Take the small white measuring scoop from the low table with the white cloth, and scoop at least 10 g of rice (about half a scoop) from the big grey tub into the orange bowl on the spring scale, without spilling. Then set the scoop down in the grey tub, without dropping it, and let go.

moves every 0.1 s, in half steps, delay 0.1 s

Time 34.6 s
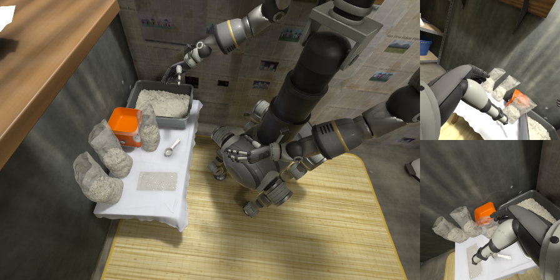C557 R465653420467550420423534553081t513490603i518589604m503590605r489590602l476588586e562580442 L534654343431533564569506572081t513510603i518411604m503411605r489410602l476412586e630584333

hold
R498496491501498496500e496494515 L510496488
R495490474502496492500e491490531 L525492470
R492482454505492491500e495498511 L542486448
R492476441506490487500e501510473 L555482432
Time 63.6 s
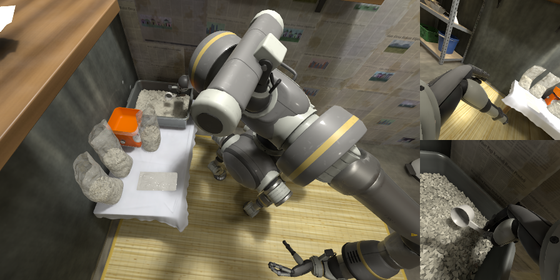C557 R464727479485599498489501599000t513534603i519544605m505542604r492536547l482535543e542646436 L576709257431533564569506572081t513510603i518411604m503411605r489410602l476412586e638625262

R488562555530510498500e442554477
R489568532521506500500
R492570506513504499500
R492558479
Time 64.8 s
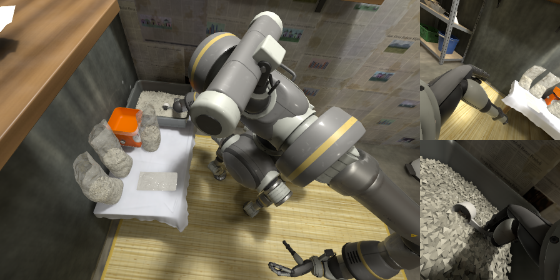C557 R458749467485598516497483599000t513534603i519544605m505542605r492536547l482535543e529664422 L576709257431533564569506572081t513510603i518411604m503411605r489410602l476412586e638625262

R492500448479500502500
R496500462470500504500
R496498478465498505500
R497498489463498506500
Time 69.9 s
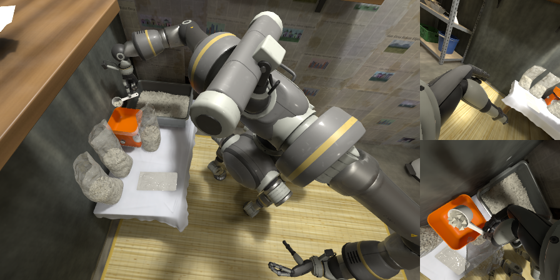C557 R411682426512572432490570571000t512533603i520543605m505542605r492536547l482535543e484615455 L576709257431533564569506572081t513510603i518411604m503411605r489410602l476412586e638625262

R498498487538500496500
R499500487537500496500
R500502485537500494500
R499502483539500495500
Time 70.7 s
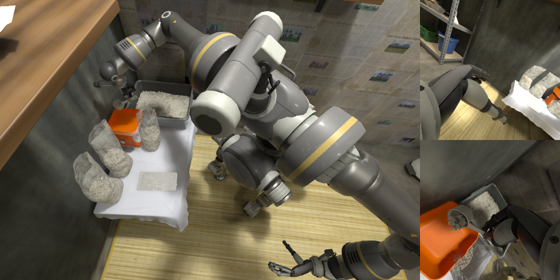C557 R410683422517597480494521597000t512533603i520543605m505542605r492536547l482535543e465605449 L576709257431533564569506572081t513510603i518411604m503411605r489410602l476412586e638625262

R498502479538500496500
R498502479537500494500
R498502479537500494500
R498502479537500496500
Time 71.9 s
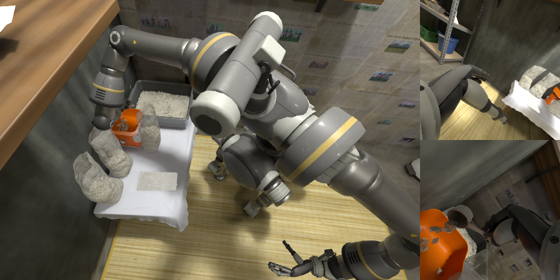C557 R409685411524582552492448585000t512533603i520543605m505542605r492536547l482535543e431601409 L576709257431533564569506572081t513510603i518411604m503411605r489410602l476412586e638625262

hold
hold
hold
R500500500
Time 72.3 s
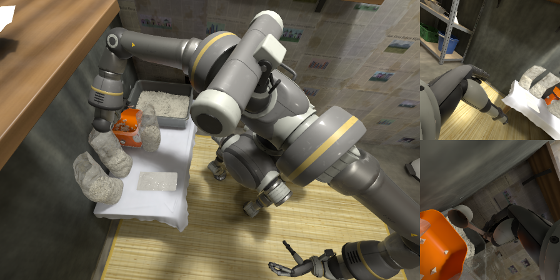C557 R409685411525580554492446584000t512533603i520543605m505542605r492536547l482535543e430601406 L576709257431533564569506572081t513510603i518411604m503411605r489410602l476412586e638625262

hold
hold
hold
R500498515493500502500
R501498532484500504500
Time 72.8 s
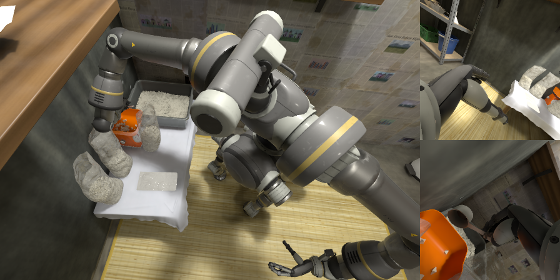C557 R409685411525580554492446584000t512533603i520543605m505542605r492536547l482535543e430601406 L576709257431533564569506572081t513510603i518411604m503411605r489410602l476412586e638625262

R505498549473500507500
R504498559466498509500
R505500562464498510500
R506504560464500510500
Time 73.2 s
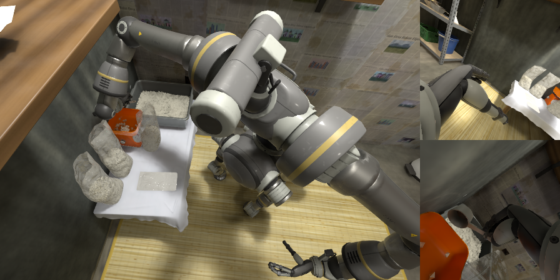C557 R409685420521590539494461592000t512533603i520543605m505542605r492536547l482535543e438598422 L576709257431533564569506572081t513510603i518411604m503411605r489410602l476412586e638625262

R506508560464502510500
R506510560463502512500
R506514558463504512500
R507516556464504510500
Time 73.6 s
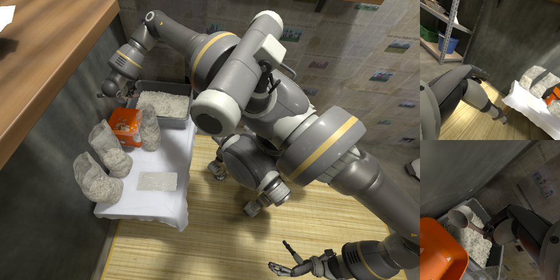C557 R410686432514598513496487599000t512533603i520543605m505542605r492536547l482535543e458603444 L576709257431533564569506572081t513510603i518411604m503411605r489410602l476412586e638625262

R507522554466506511500
R510526551466506511500
R511532547464508510500e562524522
R514538544464510510500
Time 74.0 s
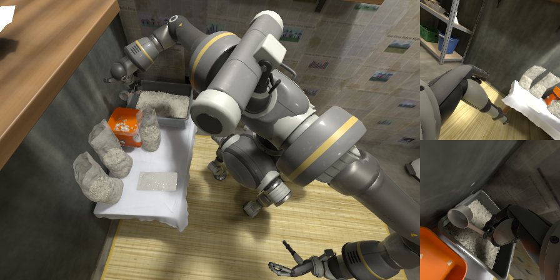C557 R412691443506599486500514599000t512533603i520543605m505542605r492536547l482535543e476611453 L576709257431533564569506572081t513510603i518411604m503411605r489410602l476412586e638625262

R518550538466510509500
R522564531466512509500
R526580524466514509500
R534592518466516509500
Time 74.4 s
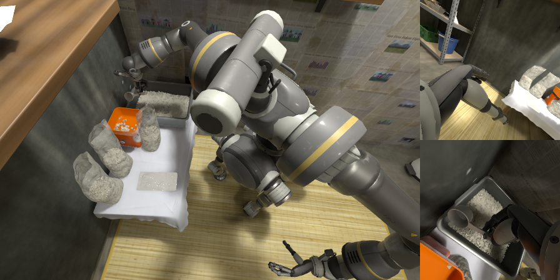C557 R415701450498592461506539592000t512533603i520543605m505542605r492536547l482535543e486618455 L576709257431533564569506572081t513510603i518411604m503411605r489410602l476412586e638625262

R537592515469516512500
R539584515471518515500
R539572515472518519500
R537562515473518521500
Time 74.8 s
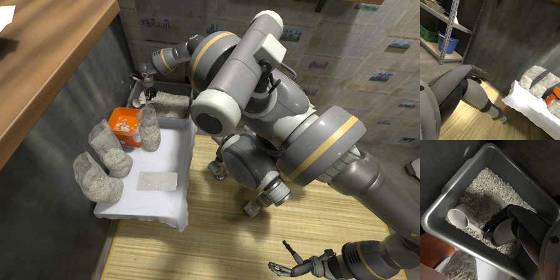C557 R422720453484579441513561579000t512533603i520543605m505542605r492536547l482535543e495631453 L576709257431533564569506572081t513510603i518411604m503411605r489410602l476412586e638625262

R535558516475518522500
R533560516477518521500
R525568513480516517500
R518572509486512513500
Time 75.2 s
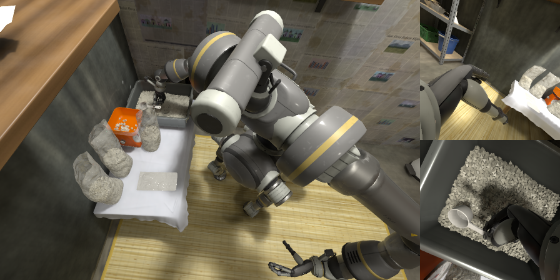C557 R429733456465563431511576564000t512533603i520543605m505542605r492536547l482535543e504644446 L576709257431533564569506572081t513510603i518411604m503411605r489410602l476412586e638625262

R510562503491506508500
R506546502
R502532501
R502520501
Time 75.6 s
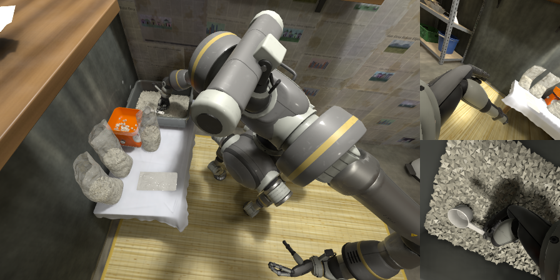C557 R432746457457555428509582557000t512533603i520543605m505542605r492536547l482535543e499654437 L576709257431533564569506572081t513510603i518411604m503411605r489410602l476412586e638625262

R500510500
R500504500500502500500
R500500500t505534479m498480485
hold
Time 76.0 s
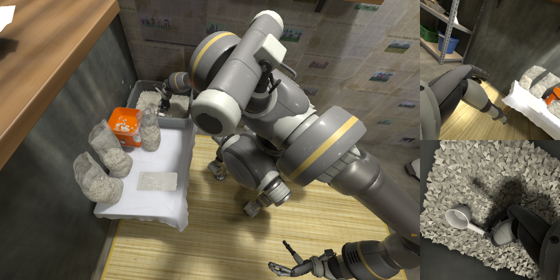C557 R432748457456555429510582557000t511533603i520542604m505542605r492536547l482535543e497655435 L576709257431533564569506572081t513510603i518411604m503411605r489410602l476412586e638625262

hold
hold
hold
hold
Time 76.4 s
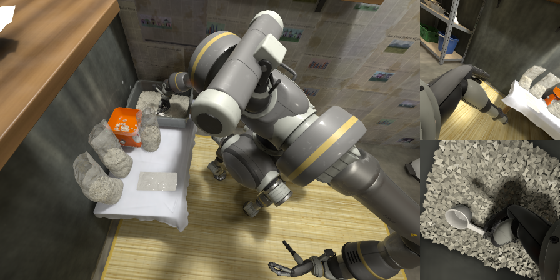C557 R432748457456555429510582557000t511533603i520542604m505542605r492536547l482535543e497655436 L576709257431533564569506572081t513510603i518411604m503411605r489410602l476412586e638625262

hold
hold
hold
hold
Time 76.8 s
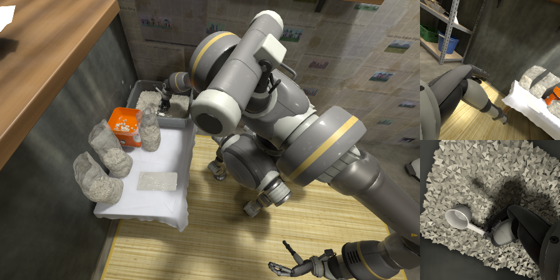C557 R432748457456555429510582557000t511533603i520542604m505542605r492536547l482535543e497655436 L576709257431533564569506572081t513510603i518411604m503411605r489410602l476412586e638625262

hold
hold
hold
hold
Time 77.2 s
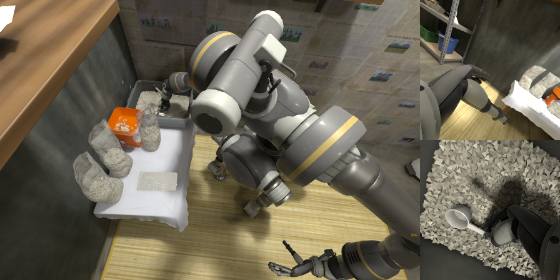C557 R432748457456555429510582557000t511533603i520542604m505542605r492536547l482535543e497655436 L576709257431533564569506572081t513510603i518411604m503411605r489410602l476412586e638625262

hold
hold
hold
hold
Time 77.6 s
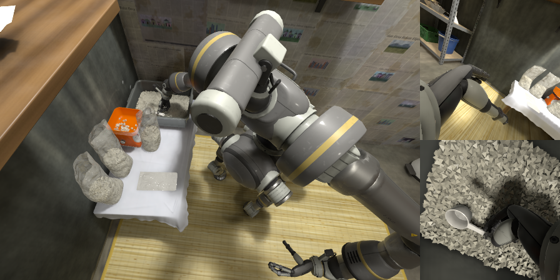C557 R432748457456555429510582557000t511533603i520542604m505542605r492536547l482535543e497655436 L576709257431533564569506572081t513510603i518411604m503411605r489410602l476412586e638625262

hold
hold
hold
hold
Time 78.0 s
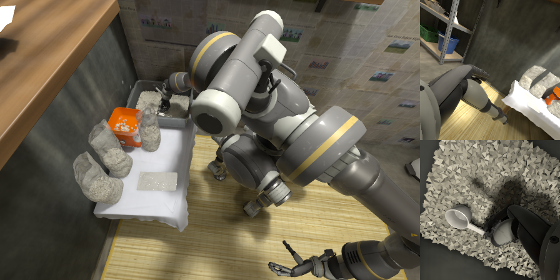C557 R432748457456555429510582557000t511533603i520542604m505542605r492536547l482535543e497655436 L576709257431533564569506572081t513510603i518411604m503411605r489410602l476412586e638625262

Rt506534479m498479484
hold
hold
hold
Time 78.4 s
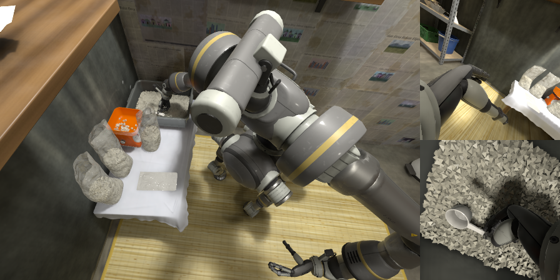C557 R432748457456555429510582557000t512533603i520542604m505542605r492536547l482535543e497655436 L576709257431533564569506572081t513510603i518411604m503411605r489410602l476412586e638625262

hold
hold
hold
hold
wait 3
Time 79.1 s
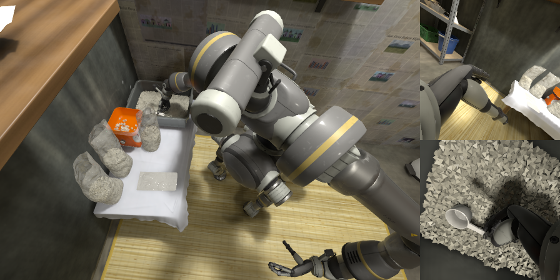C557 R432748457456555429510582557000t512533603i520542604m505542605r492536547l482535543e497655436 L576709257431533564569506572081t513510603i518411604m503411605r489410602l476412586e638625262

hold
hold
hold
hold
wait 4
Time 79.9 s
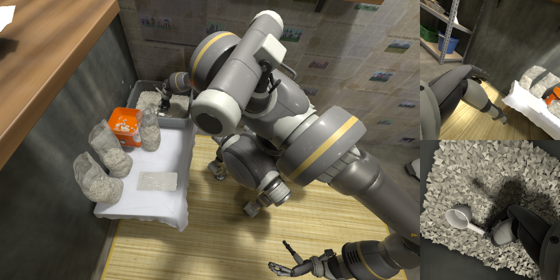C557 R432748457456555429510582557000t512533603i520542604m505542605r492536547l482535543e497655436 L576709257431533564569506572081t513510603i518411604m503411605r489410602l476412586e638625262

hold
hold
hold
hold
hold
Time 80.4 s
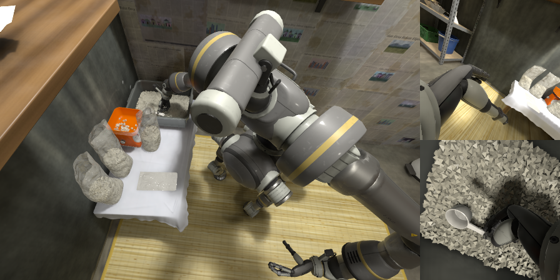C557 R432748457456555429510582557000t512533603i520542604m505542605r492536547l482535543e497655436 L576709257431533564569506572081t513510603i518411604m503411605r489410602l476412586e638625262

hold
hold
hold
hold
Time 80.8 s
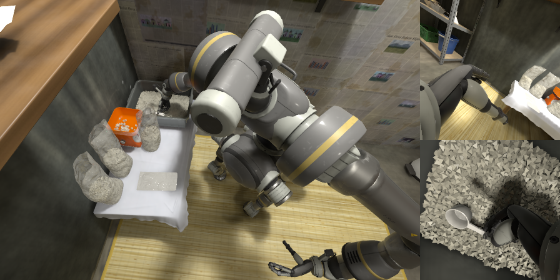C557 R432748457456555429510582557000t512533603i520542604m505542605r492536547l482535543e497655436 L576709257431533564569506572081t513510603i518411604m503411605r489410602l476412586e638625262

hold
hold
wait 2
Rt505529484i497488493m498482487
Rt502512496i499495498m499493496
